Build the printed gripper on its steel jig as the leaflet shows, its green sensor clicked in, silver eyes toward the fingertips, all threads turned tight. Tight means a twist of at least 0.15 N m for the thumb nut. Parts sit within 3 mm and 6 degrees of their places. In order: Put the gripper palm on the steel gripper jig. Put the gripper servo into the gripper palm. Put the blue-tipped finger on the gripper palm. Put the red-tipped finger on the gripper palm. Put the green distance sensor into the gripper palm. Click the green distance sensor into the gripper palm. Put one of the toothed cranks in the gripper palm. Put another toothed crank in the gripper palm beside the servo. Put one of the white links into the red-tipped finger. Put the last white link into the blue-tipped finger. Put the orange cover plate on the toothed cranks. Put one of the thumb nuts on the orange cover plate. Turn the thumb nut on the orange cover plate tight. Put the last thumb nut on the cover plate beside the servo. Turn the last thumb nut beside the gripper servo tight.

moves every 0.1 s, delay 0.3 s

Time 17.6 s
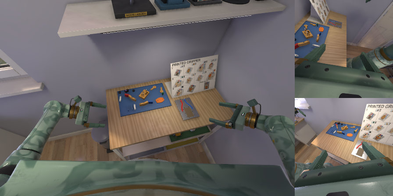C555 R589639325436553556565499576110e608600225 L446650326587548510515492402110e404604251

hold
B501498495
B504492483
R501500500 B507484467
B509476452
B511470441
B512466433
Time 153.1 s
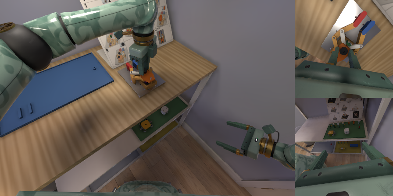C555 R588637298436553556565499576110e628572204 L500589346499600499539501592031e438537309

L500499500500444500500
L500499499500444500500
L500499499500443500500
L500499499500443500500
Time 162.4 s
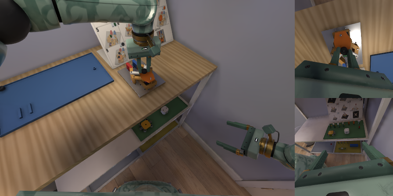C555 R588637298436553556565499576110e628572204 L500589346500600499400500491024e439522308

L500500499499553499500
L500500499500553499500
L500501499500554500500
L500501499500554500500
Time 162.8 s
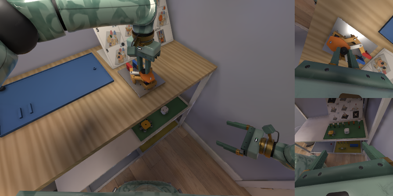C555 R588638298436553556565499576110e628572204 L500589346500600499423501564024e438528309

L500501499499553500500
L500501499499553499500
L500501499499554499500
L500501499500554500500
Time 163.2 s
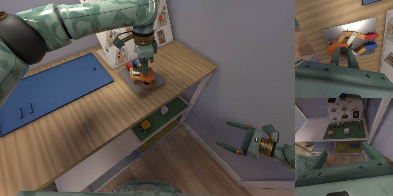C555 R588638298436553556565499576110e628572204 L500589346499600499491501600024e438534309

L500501499500554500500
L500501499500554500500
L500501500499554500500
L500501500500554500500
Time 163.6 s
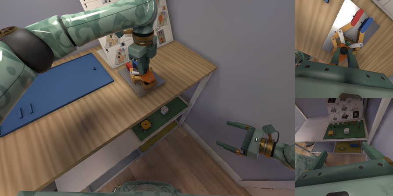C555 R588638298436553556565499576110e628572204 L500589346500600499564501576024e438541309

L499501499500555500500
L499501499500555500500
L500501500500552500500
L500501500500533500500
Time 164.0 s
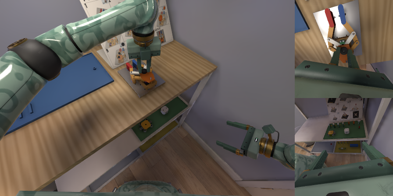C555 R588638298436553556565499576110e628572204 L500589346500600499600500499024e439548309

L500501499500513500500
hold
hold
L499500499500501500510
